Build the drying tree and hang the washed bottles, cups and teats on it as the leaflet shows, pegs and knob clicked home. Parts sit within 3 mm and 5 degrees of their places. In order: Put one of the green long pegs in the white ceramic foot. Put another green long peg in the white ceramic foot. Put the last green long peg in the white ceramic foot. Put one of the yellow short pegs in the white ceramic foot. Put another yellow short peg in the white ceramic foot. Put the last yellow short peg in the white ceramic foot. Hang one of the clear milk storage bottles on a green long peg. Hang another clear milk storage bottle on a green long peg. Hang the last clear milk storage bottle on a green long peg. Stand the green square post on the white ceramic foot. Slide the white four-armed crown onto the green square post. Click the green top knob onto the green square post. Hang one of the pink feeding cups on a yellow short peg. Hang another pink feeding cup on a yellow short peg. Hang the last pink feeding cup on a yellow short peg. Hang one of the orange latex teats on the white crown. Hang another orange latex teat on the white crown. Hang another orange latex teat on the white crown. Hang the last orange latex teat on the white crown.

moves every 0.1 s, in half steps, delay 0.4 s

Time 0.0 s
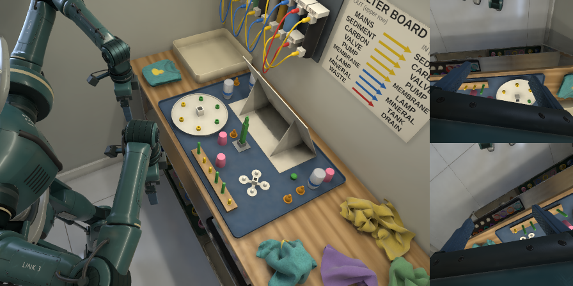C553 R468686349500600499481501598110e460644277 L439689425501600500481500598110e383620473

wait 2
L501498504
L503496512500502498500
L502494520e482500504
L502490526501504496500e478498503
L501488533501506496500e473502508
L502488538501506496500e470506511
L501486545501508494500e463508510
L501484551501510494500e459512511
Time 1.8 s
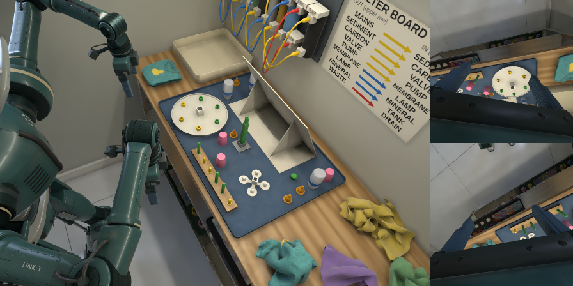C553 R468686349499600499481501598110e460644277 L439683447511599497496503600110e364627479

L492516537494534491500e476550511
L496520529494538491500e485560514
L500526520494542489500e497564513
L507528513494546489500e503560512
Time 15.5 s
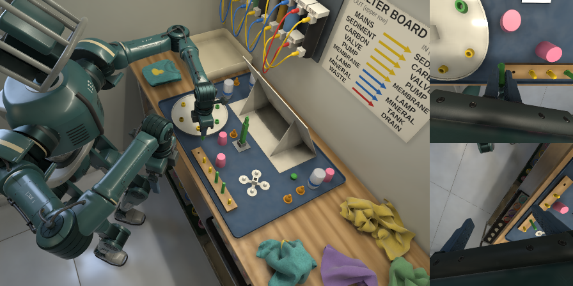C553 R473699364499600500527501596110e434657303 L503734438500600499530499405011e474677505

L529496598500470500500
L529498596502470500500
L526498593502470500500
L524498585500472500500
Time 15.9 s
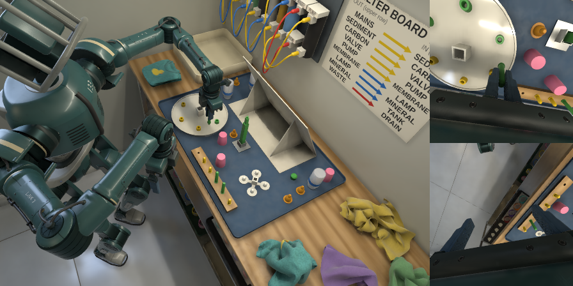C553 R473699364499600500527501596110e434657303 L509733458500600500551500414011e465676518

L519498568500480500500
L514500546502488500500
L507500523502494500500
hold
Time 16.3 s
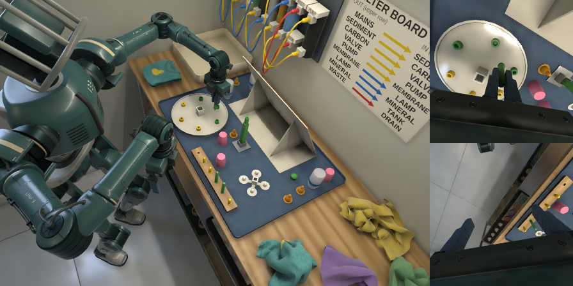C553 R473699364499600500527501596110e434657303 L515732479500600500569500428011e456676525

hold
L500500500
L500502500
L500516500
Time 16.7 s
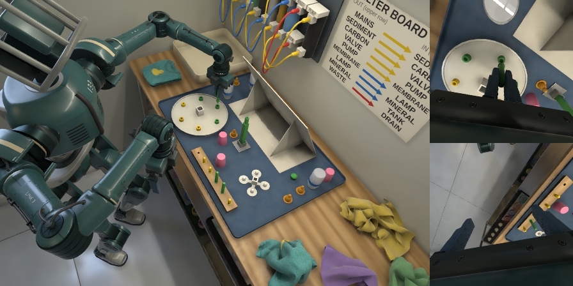C553 R473699364499600500527501596110e434657303 L518732487500600500575500434011e453676527

L500528498
L500526498498500500500
L500520500
L500516500
L500518500
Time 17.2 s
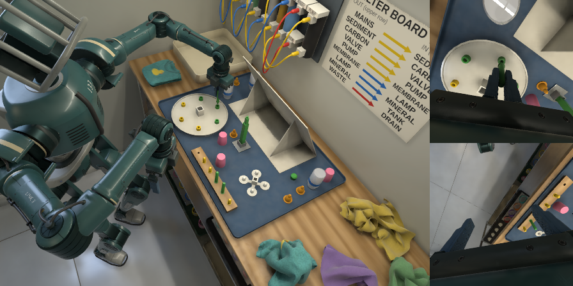C553 R473699364499600500527501596110e434657303 L518734487500600500575500433011e453677527

L500524500
L500526500
L500528500
L500524500
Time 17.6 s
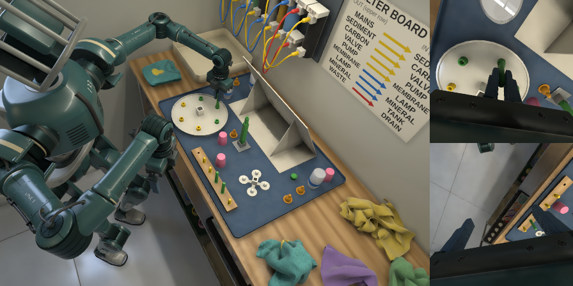C553 R473699364499600500527501596110e434657303 L518738487500600499575499434011e454678527

hold
hold
L500514500
L500506500500500502513
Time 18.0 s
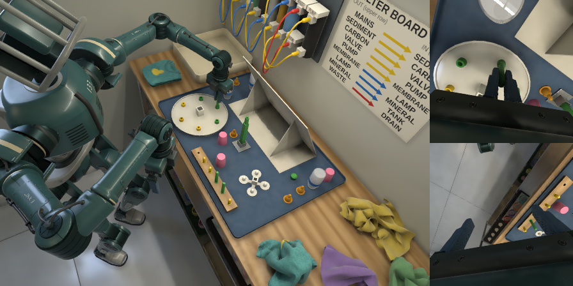C553 R473699364499600500527500596110e434657303 L518740487500600499575499434011e454678527

L500504500
hold
hold
hold
hold
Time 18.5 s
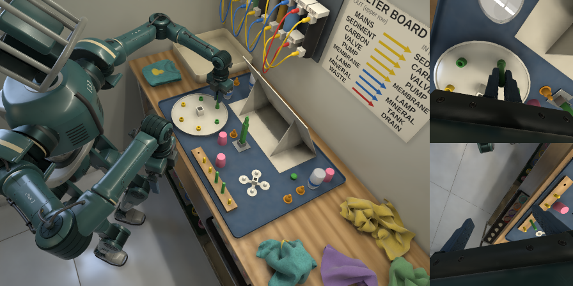C553 R474699364499600500527501596110e434657303 L518741487499600500575500434019e454678527

L500478500
L502454498e498484502
L501434484500504498500e506480499
L501426465500510500506e514482489
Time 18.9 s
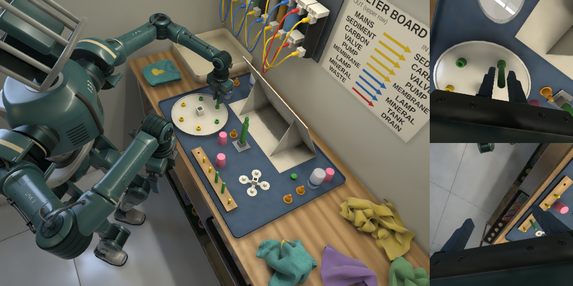C553 R474699364499600500527501596110e434657303 L518740487500600500575500434024e454678527

L501442436500512500500e531486475
L499466410500514500500e542490466
L498486398500516500500e551492454
L500498394500516500500e554494447
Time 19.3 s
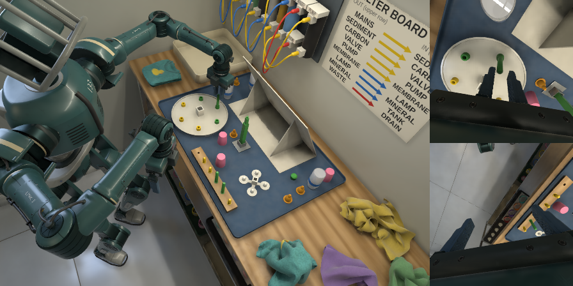C553 R473699364499600499527501596110e434657303 L518727484500600499572499431027e455675526

L500502396500514500500e553498443
L500504394498514500500e550500440
L500506396498516500500e548500437
L500506396500516500500e544496431
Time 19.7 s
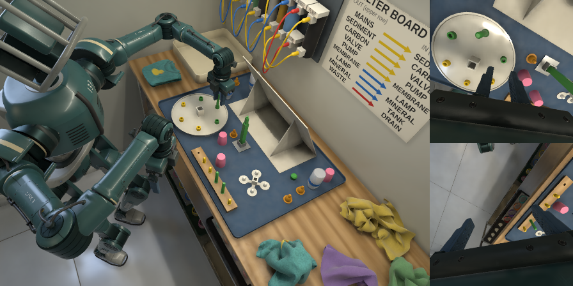C553 R473699364499600500527501596110e434657303 L518723466500600500565500424030e462673520

L500504394500516500500
L500502394500516500500
L498502396498516500500
L498506396498514498500
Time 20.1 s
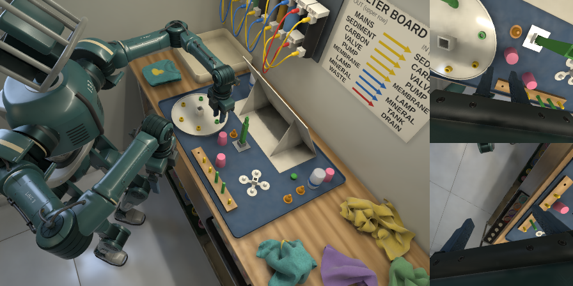C553 R473699364499600500527501596110e434657303 L517724443500600500556500417030e473673507

L500506396500514498500
L500506396500516500500e520496404
L501512400500516500500
L501518408500514498500
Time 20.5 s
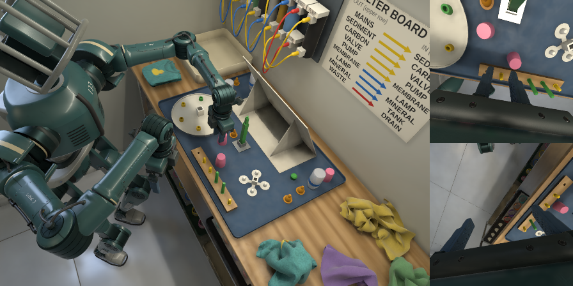C553 R473699364499600500527501596110e434657303 L517724420499600500546500411030e482673489

L500524433498510498500
L499526459498506498500
L501516484
L501506496500502500500
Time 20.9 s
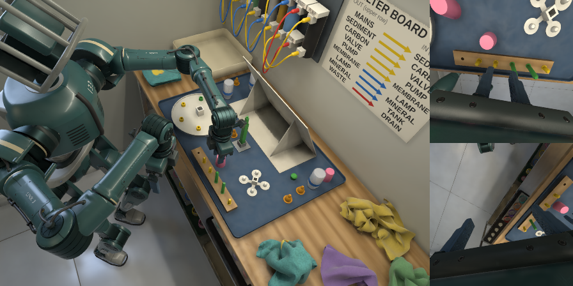C553 R473699364499600499527501596110e434657303 L517727398499600500536501407030e486673469

hold
hold
L498514502
L498528502
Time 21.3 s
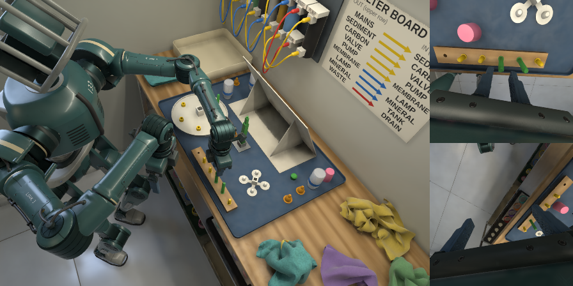C553 R473699364499600500527501596110e434657303 L517731390500600500532500405030e486676459

L498542500
L500546500
L500542500
L500532500
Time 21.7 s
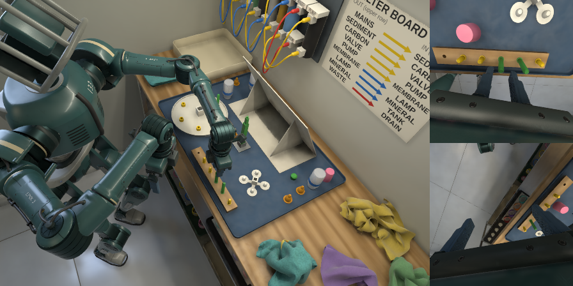C553 R473699364499600500527501596110e434657303 L517733390500600500532500405030e486676459

hold
L500504500
hold
L500500500500500500470
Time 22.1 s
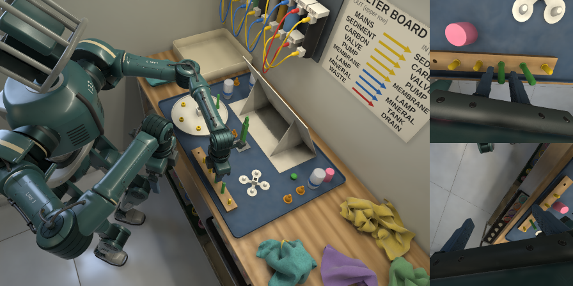C553 R473699364499600500527501596110e434657303 L517742390500600500532500405030e486681459

hold
hold
hold
hold
hold
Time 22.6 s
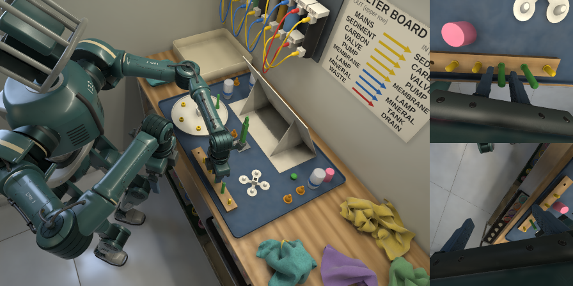C553 R473699364499600500527501596110e434657303 L516743390500600500532500405025e486682459

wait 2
L500478500e500484502
L501454504e503470503
L502436526
L499432551
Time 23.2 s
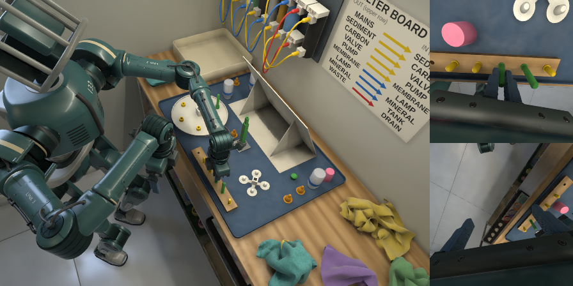C553 R473699364499600500527501596110e434657303 L516743390500600500532500405011e486682459

L500442578
L500464594
L500480604e485486593
L498488605
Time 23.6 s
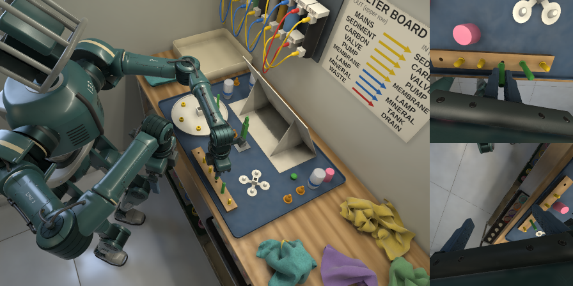C553 R473699364499600500527501596110e434657303 L517735392500600500532500405011e486677462

L498490607
L500490606
L500492606
L500492606
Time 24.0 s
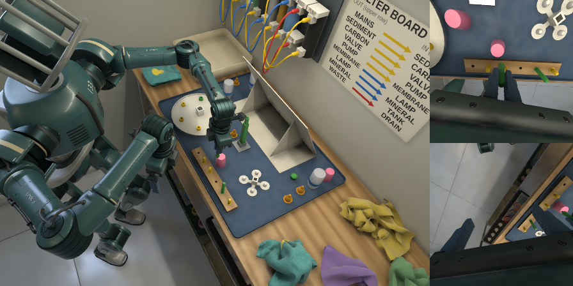C553 R474699364499600500527501596110e434657303 L517725411500600499532499405011e485673480

L500494606e453496576
L500500604e453498567
L500518596e452506562
L500534586
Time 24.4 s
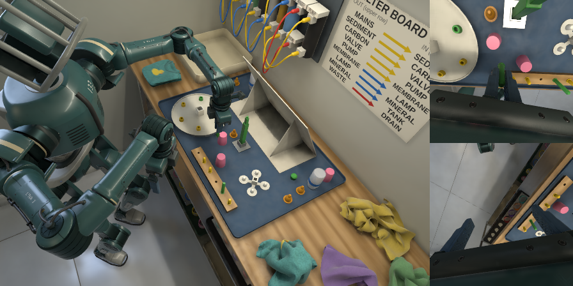C553 R473699364499600500527501596110e434657303 L517723435500600499532499405011e478673500

L500542557
L500542527
L499526506
hold
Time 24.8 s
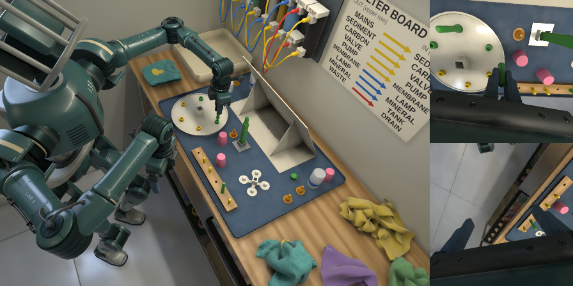C553 R473699364499600500527501596110e434657303 L517724457500600499531499405011e468673514

hold
hold
L502514500
L502528502
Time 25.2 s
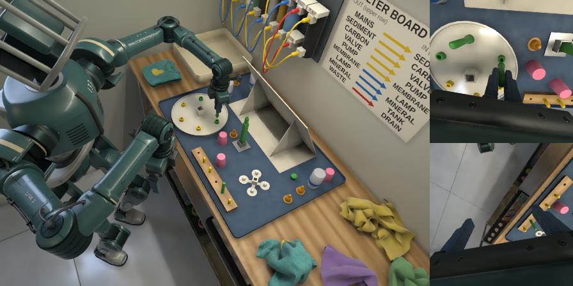C553 R474699364499600500527501596110e434657303 L517732465500600500531500405011e464676519

L500528502
L500520500
L500516500
L500518500
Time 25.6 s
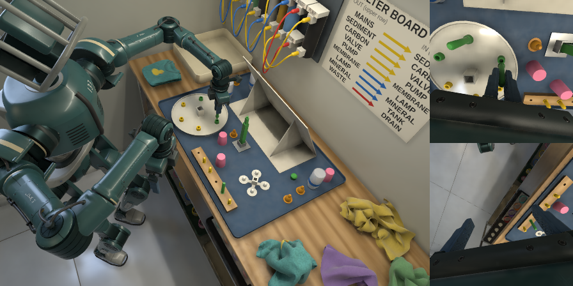C553 R473699364499600500527501596110e434657303 L517734465500600500532500405011e464676519

L500522500
L500524500500500500500
L500526500
L500526500
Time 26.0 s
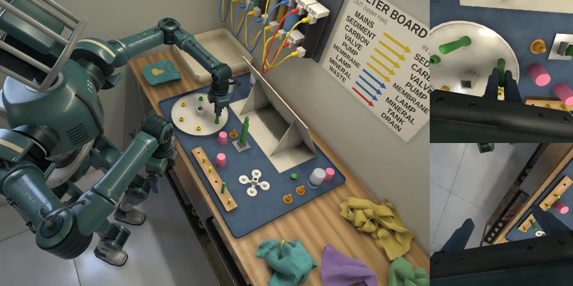C553 R473699364499600500527501596110e434657303 L517738465500600500532500405011e464678518

L500522500500500500500
hold
hold
L500514500
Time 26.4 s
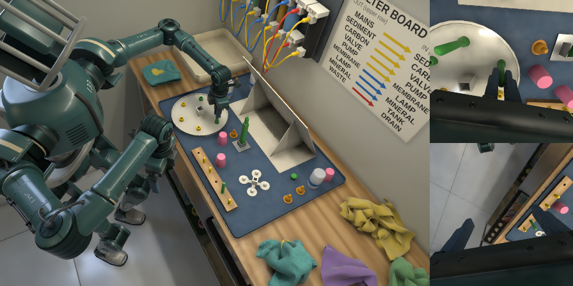C553 R473699364499600500527501596110e434657303 L517740465500600500532500405011e464679518

L500504500500500500513
hold
L500502500
hold
hold
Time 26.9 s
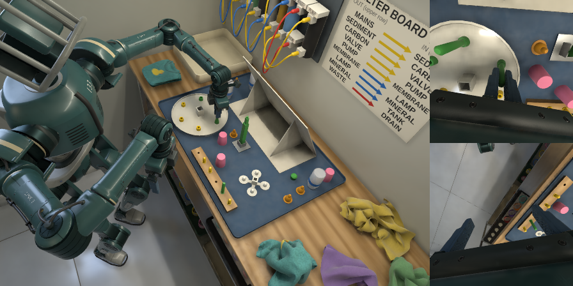C553 R473699364499600500527501596110e434657303 L517740465500600500532500405014e464679518

hold
L500478500
L500454498
L502432483500502500500e509476494
L503424465500504500506e518470480
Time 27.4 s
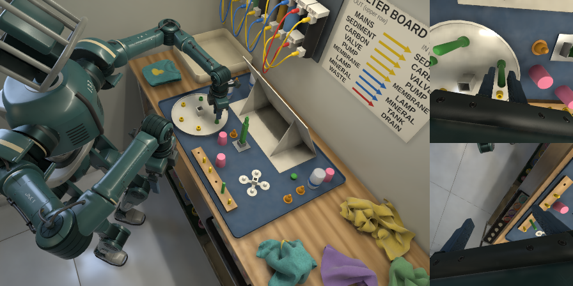C553 R473699364499600500527501596110e434657303 L517740465501600500532500405024e464679518

L505442436500504500500
L507468410500504500500
L509486398500506500500
L508498396500506502500
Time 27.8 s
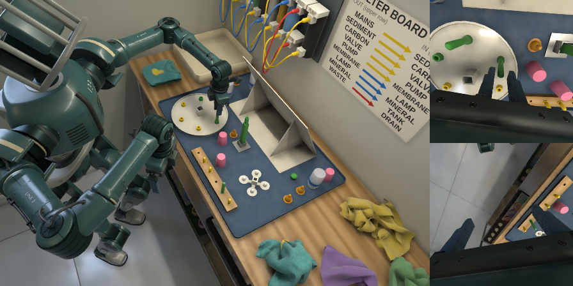C553 R473699364499600500527501596110e434657303 L517731464501600500531500405024e464676518

L506504394500506502500
L506506394498506500500e541494415
L508506396498506498500
L508504396500506498500
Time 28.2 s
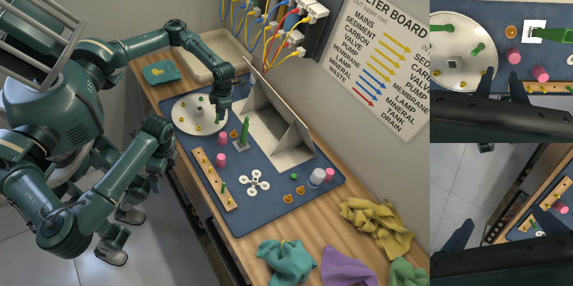C553 R473699364499600500527501596110e434657303 L518723446501600500528500404030e473673507

L508504396500506500500
L508506396500506500500
L508506396500506498500
L506508396498506498500e505498399
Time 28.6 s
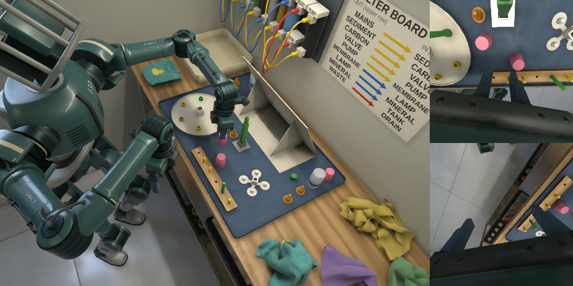C553 R473699364499600500527501596110e434657303 L520724423500600500523500403030e482672489

L507512398498506500500
L509518408
L506526433500504498500
L504526460
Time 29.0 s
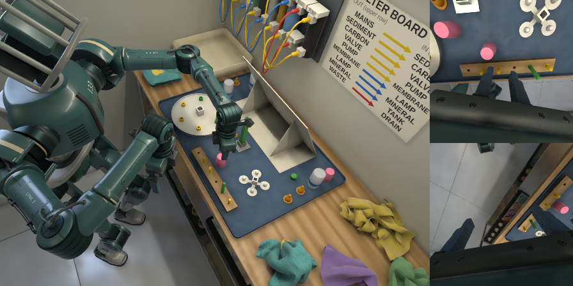C553 R473699364499600499527501596110e434657303 L521725401500600501519501402030e486673467

L502518483
hold
hold
hold
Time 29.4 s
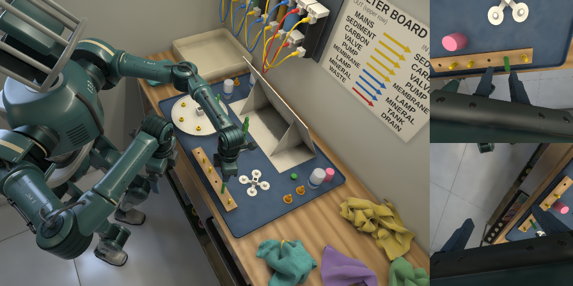C553 R473699364499600500527501596110e434657303 L522728381499600500515500401030e484675447

L500512500
L500526500
L500542500
L500548500
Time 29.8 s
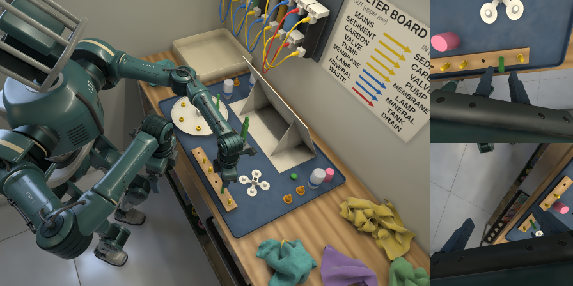C553 R473699364499600500527501596110e434657303 L522731379500600500515500401030e484676444

L500542500
L500530500
L498516500
hold
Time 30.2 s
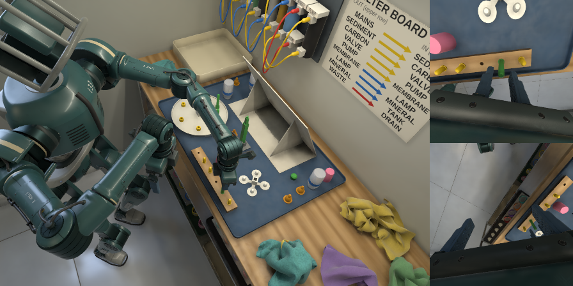C553 R473699364499600500527501596110e434657303 L522737379500600500515500401030e484679444

hold
L500500500500500502470
hold
hold
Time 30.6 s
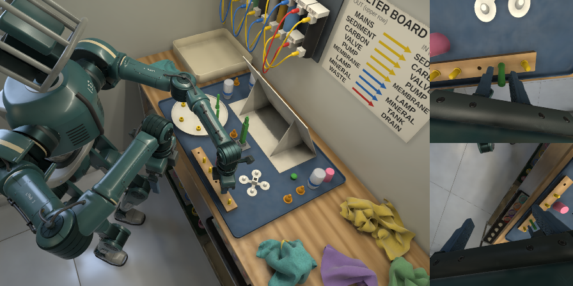C553 R473699364499600500527501596110e434657303 L522743379500600500515500401030e483683444

hold
hold
hold
hold
hold
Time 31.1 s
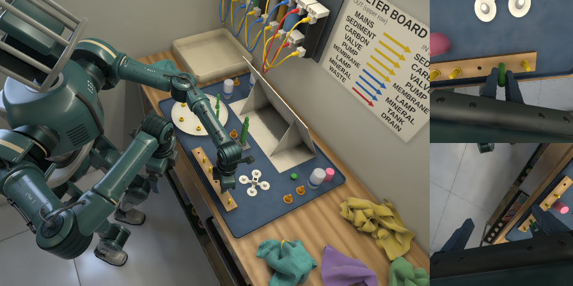C553 R473699364499600500527501596110e434657303 L522743379499600500515500401012e483683443

L500478500
L499454504e504470509
Re500498500 L495434526500498500500e510460539
L491432553500496500500e515462568
L484446579e514474593
L480466596500496502500e507484609
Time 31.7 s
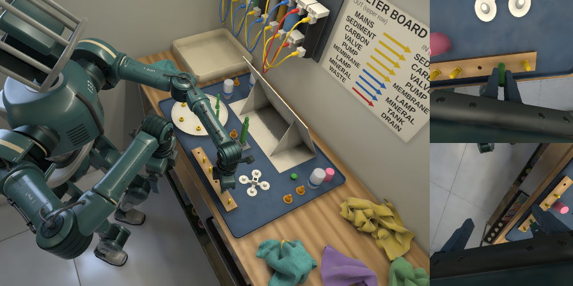C553 R474699364499600500527501596110e434657303 L522741379499600500515500401011e483682443

L478484605500496502500e500494613
L480490605500496502500e491494608
L478494607500496500500e482494608
L476494607500496500500
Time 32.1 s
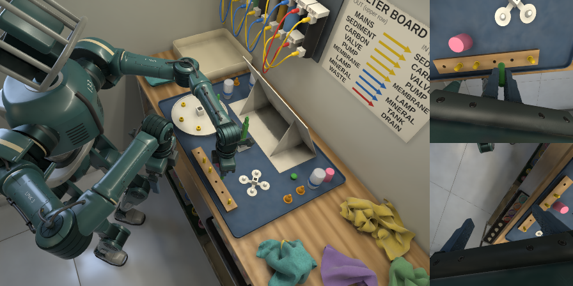C553 R473699364499600500527501596110e434656303 L520728389500600500517500401011e486674457

L478494607500496502500
L478496605500496502500
L478496605502496502500
L478496607502496502500
